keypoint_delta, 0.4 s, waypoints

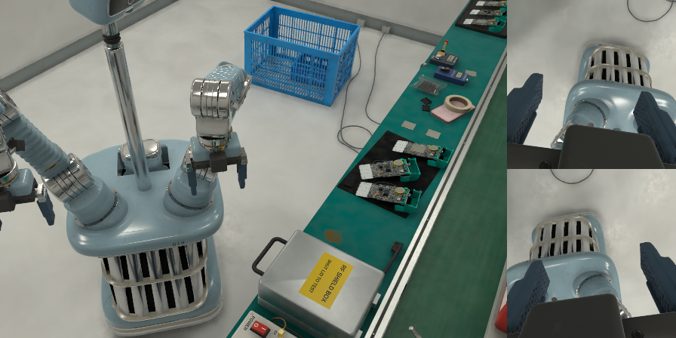R -464 724 595, 0 100 0, -98 0 -21, 94. L -68 696 680, 0 100 0, -98 0 -21, 94. Camera 894, 1 69 72, 100 -1 0

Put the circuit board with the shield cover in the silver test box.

R500500500 L497514509565506497491490459
